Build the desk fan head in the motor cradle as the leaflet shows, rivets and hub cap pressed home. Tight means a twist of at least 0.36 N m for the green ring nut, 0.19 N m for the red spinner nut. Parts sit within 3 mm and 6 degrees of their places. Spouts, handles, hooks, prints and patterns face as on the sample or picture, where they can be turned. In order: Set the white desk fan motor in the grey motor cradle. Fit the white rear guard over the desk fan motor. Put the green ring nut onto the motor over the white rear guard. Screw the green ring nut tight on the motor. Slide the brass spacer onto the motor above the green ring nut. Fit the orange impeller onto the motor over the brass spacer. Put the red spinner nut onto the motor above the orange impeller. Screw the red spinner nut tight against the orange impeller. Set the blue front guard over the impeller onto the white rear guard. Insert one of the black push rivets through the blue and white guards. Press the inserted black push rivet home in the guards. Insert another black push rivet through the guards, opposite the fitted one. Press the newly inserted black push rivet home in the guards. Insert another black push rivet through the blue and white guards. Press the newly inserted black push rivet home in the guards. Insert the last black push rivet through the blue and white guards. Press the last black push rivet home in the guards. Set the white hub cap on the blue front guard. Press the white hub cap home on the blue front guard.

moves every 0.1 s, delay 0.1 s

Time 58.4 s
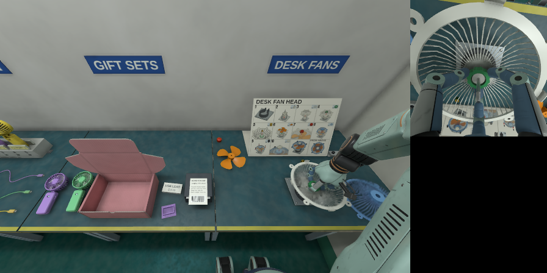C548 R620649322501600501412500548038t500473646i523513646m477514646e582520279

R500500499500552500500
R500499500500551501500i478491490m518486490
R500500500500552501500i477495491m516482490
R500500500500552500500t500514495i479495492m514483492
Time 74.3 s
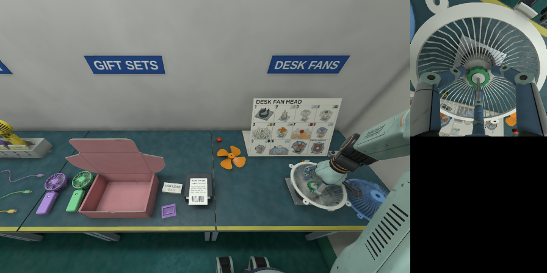C548 R620649322500600501400500507054t500465646i530517646m470518646e582520279

hold
hold
Rt500504500i496498500m504498500
hold
Rm504498500
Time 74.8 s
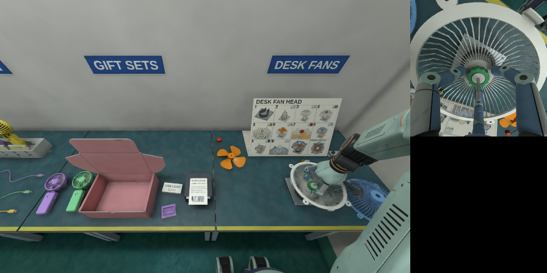C548 R620649322500600501400500503053t500466646i530517646m470517646e582520279

Rt500504500i496498500m504498500
Rm503498500
Rt500504500i497498500m503497500
Rt500499500i497498500m499500500
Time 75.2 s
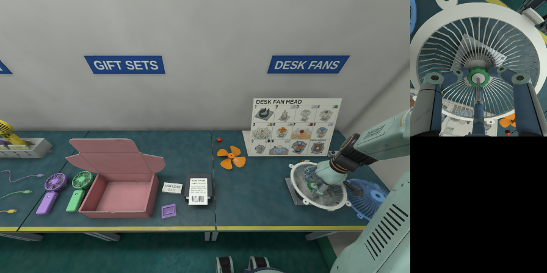C548 R620649322500600501400500504042t500471646i525514646m475515646e582520279

Rt500502499m503498499
Rt500508497i490494496m511494496
Rt500515495i483490492m518489492
Rt500516494i481489490m520488490
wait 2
R500501500500520500500
R500501500500541500500t500513495i484491493m517490492
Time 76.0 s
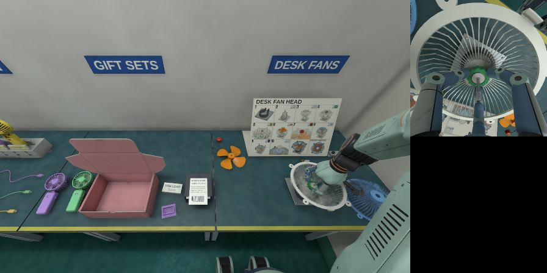C548 R620649322500600501400500508037t500473646i522512645m478514646e582520279

R500501500499548500500t500509497i489495496m511492496
R500502500499550500500t500504499i495498499m503496499
R501503500500550500500
R501504500500550500500i496499499m504497499
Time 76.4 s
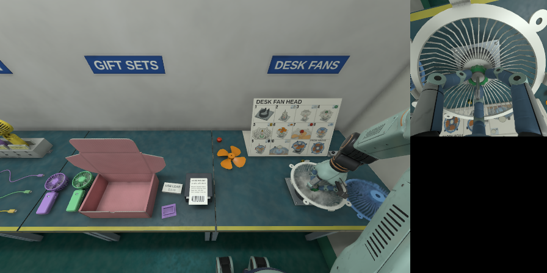C548 R620648322501600501430500571030t500478644i520510645m480513645e582520279

R500504500500550500500t500501500i494498498m505496498
R500504500500549501500t500502500i493497498m506495498
R500504499500549501500t500503499i492497497m507495497
R500504499500550500500i491496497m508494497
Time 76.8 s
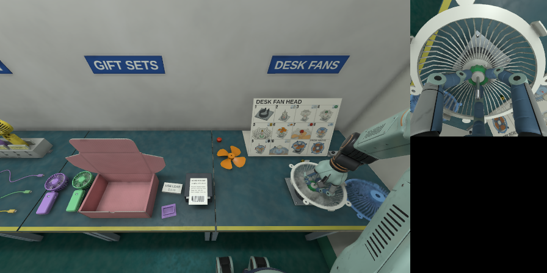C548 R620648322500600501497499600030t500478644i521510645m480513645e582520279

R499504499500549500500t500504499i490496496m509493496
R499504499500549501500t500505498i489495495m511493495
R499504499500550501500t500506498i488494495m512492495
R499504499499550501500t500507498i487494494m513492494
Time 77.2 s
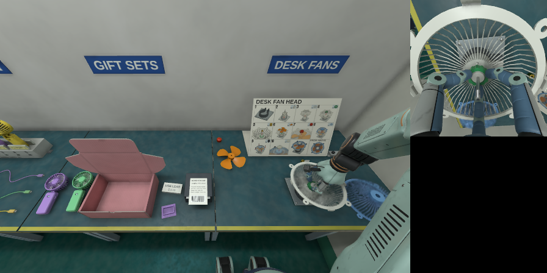C548 R621648322501600501565498576030t500478644i520511645m480513645e581520278

R499504499499550501500t500508497i486493493m514491493
R499504500500546500500i485492493m515490493
R498504500500529500500
R498504500500511501500
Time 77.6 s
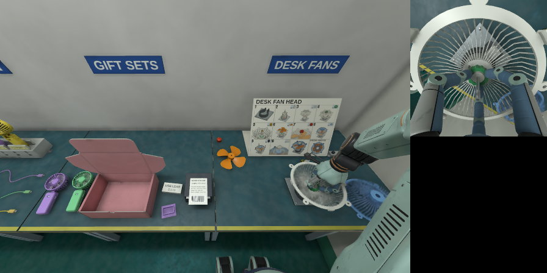C548 R621648322501600501598499519030t500478644i520511645m480513645e582520279

hold
hold
R499504500500520500500
R499504500500536500500
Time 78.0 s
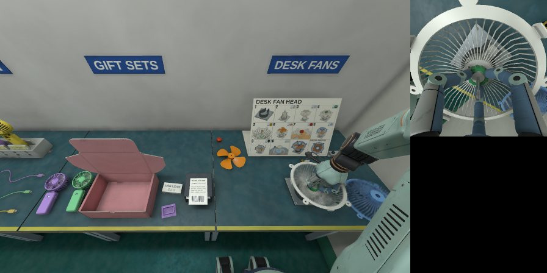C548 R621648322501600501599499511030t500478644i520511645m480513645e582520279

R498504500500527501500t500509496i484492492m515490492
hold
hold
hold
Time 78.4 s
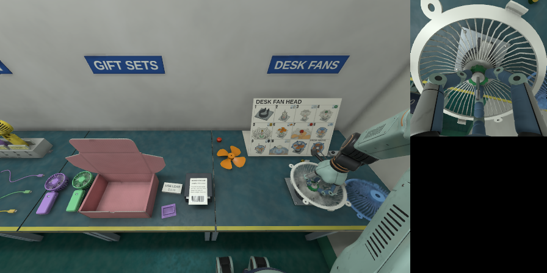C548 R621648322500600501598500480030t500478644i520511645m480513645e582520279

R499504501500520500500
R499504501500536500500
R499504501500526501500
R499504501500510501500
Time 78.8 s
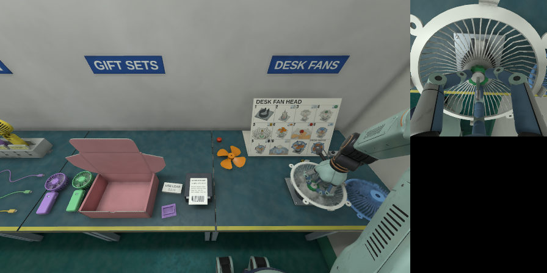C548 R621648322501600501587500451030t500478644i521511645m480513645e582520279

hold
hold
R499503500500520500500
R499504500500536500500
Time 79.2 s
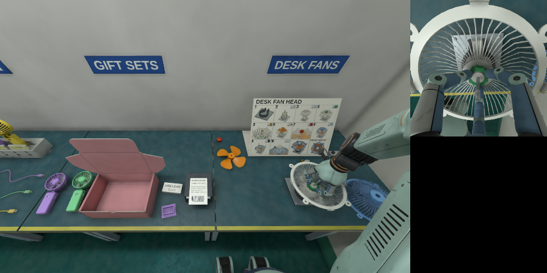C548 R621648322501600501583500444030t500478644i521510645m480513645e582520279

R499504501500526501500
hold
R499503501500502500500
hold
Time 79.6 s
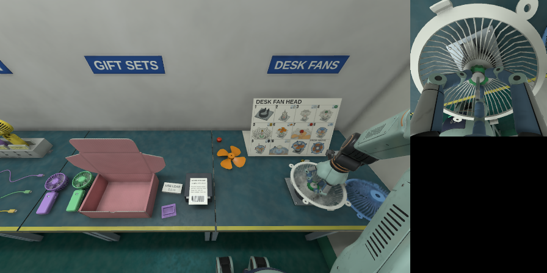C548 R621648322500600501562501422030t500478644i521510645m481514645e582520279

hold
R499504501500520501500
R499504501500536501500
R499504501500527500500
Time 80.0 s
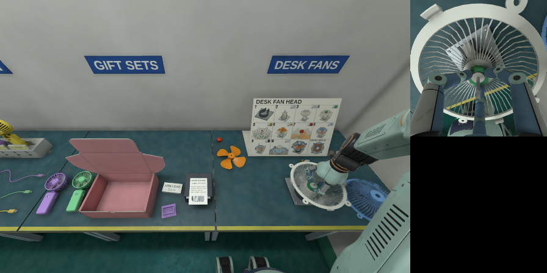C548 R621648322500600501547501412030t500478644i522508645m482515645e582520279

R499504500500511500500
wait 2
Rt500506498i485495494m512489494
Rt500499500i494500498m503495498
Rt500490502i505506501m492501501
Rt500487503i507511502m488503502
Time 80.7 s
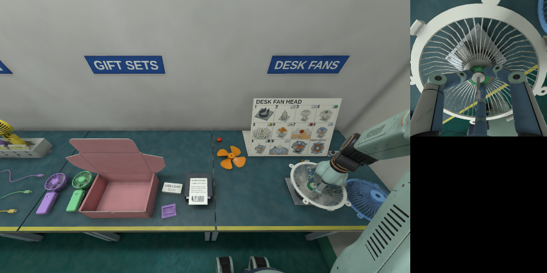C548 R620648322501600502532501405030t500478644i523506645m483517644e582520278

Rt500485504i510510503m486503503
R500502501t500489502i507510502m490500502
Rt500497500i502504500m496499500
Rt500501500i499501500
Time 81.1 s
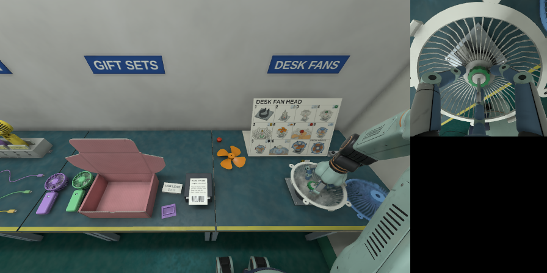C548 R620649322500600501531501405056t500464647i531517647m470519647e582520279

hold
Rt500502500
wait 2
R500500499500515500500
R500500499500528500500
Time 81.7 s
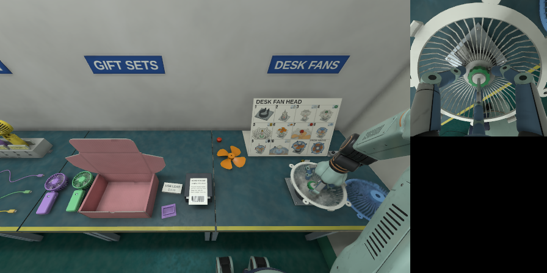C548 R620649322500600501531501405055t500465647i530518647m469518646e582520279

R500501500500521500500
R500502500
R500503500
R500503500
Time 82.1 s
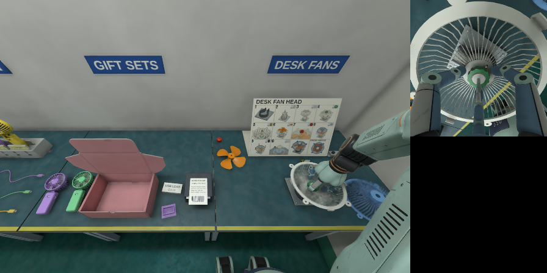C548 R620650322500600501504501400055t500465647i530518647m469518646e582521279

hold
hold
Rt500507500i494496500m504497501
Rt500513500i489493500m510494501
Ri498498500m510494500
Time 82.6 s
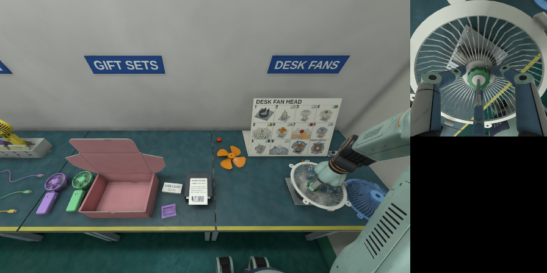C548 R620650322501600501504501400052t500467647i530518647m470518647e582521279

R499501500t500502499i497498498m501499499
Rt500507496i489493495m507496496
Rt500510496i486491495m510493495
Rt500511497i488493497m511493496
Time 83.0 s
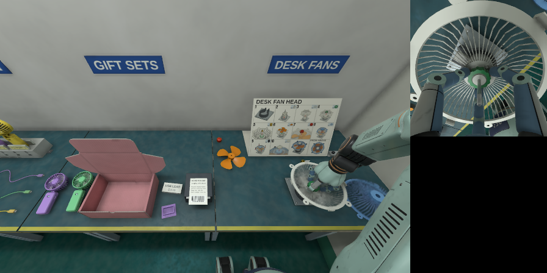C548 R620650322501600501505501400041t500473647i526515646m476515646e582521279

Rt500511497i488493496m511493496
Rt500512496i487492495m512492495
Rt500513495i486491494m513491494
R500500500500504500500i485491494m514491494
R500500500500508500500t500514494i484490493m515490493
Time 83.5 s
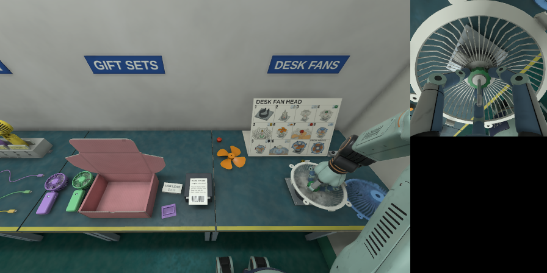C548 R620650322501600501504501400038t500474647i524514646m477514646e582521279

R500500500499509500500t500515494i482490493m516489493
R500500500499509500500t500516494i481490492m516487492
R500500500500510500500t500517493i479491491m516486491
R500500499500510500500i478491490m517484491
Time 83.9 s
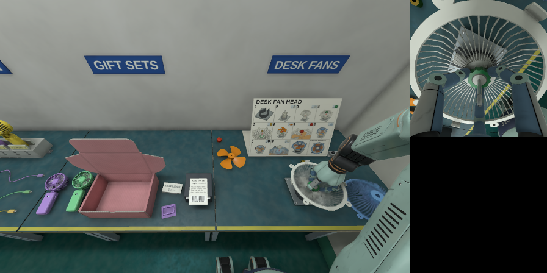C548 R620650322501600501491501400038t500474647i525512646m478516646e582521280

R500500499500510501500t500518492i476491489m517483490
R500500500500509501500t500519492i475492489m518481489
R500500500500506500500t500520492i474493489m518480489
Rt500521491i472494488m518478488
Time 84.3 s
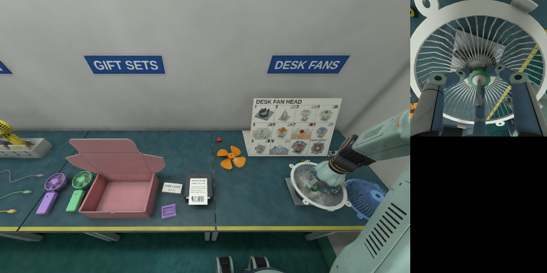C548 R620650322500600501478501402038t500474647i525510646m479517646e582521279

Rt500522490i471494487m519476487
Ri470494486m520475486
Rt500523489i469494485m520474485
Rt500524488i468493484m521473484
R500500500500502500500t500525488i467493483m522472483
R500500500500504500500
R500500499500507500500t500526487i465493482m523470481
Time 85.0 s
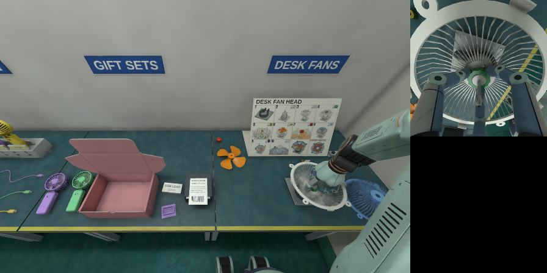C548 R620650322500600501477501403037t500474646i525510646m479517646e582521280

R499500499500508500500t500527486i464493481m524469480
R499500500500508500500t500528486i463493480m525469479
R499500500500506500500i462492479m528471478
Rt500529485
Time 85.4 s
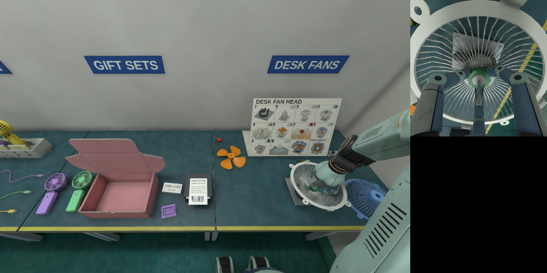C548 R620650322500600501469501405037t500474646i525510646m477515646e582521279

Rt500530484i461492477m528470477
Ri460492477m528469476
Rt500531483i459492476m529468475
Rt500532482i458491475m530468474
Rt500525488i466489481m528475480
Rt500509497i488497496m509491496
Rt500499500i501500500m499500500
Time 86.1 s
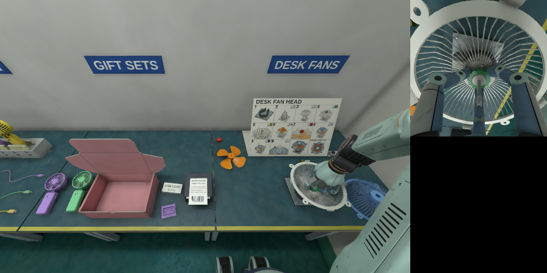C548 R620650322500600501469501405037t500475646i524511646m477515646e582521280

Rt500497500i502502500m497501500
R500500499t500495500i503503500m496502500
Rt500492500i504506500m493503500
Ri504506500m494502500
